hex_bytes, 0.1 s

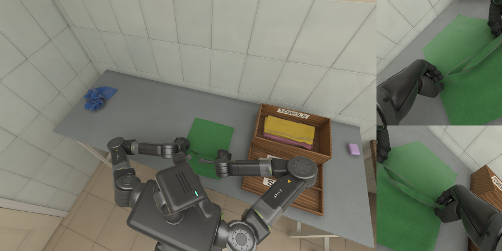R 103 993 384, -4 100 2, 27 -1 96, 4, tips 16 41 122, 21 60 125, 4 60 124, -12 57 122, -28 58 109. L -90 993 457, 4 100 0, -44 2 -90, 7, tips 16 -40 122, 21 -61 125, 4 -61 124, -12 -59 122, -28 -60 109. Base. Camera 1010, -6 84 54, 100 7 0

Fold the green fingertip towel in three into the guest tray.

8007FF7EE800800800FFF800800800800800800800800800800800800800800800800800800800800800C8A7FF7F18028008197FF80082580080081A7FF800800800800800800
